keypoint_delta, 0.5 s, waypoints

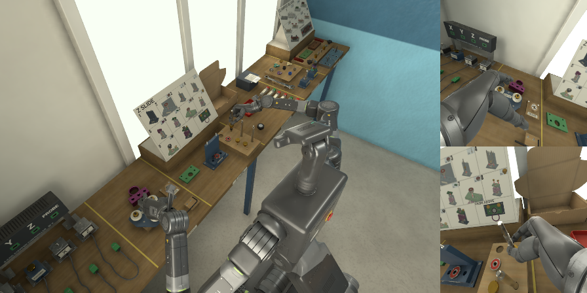R 47 1040 1121, -59 64 -49, -64 -1 76, 1, tips 15 35 124, 16 56 126, 6 44 64, -10 41 57, -22 41 51. L -256 931 573, 3 64 76, 100 0 -4, 96, tips 15 12 123, 21 -106 124, 4 -106 125, -13 -107 122, -28 -104 102. Base. Camera 1145, -1 74 67, 100 2 0

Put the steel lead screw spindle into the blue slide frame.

R515449457483500519492500514t502513496i502487495m500501499r500502499l500500500 L500500500500500500500500500 B500500500
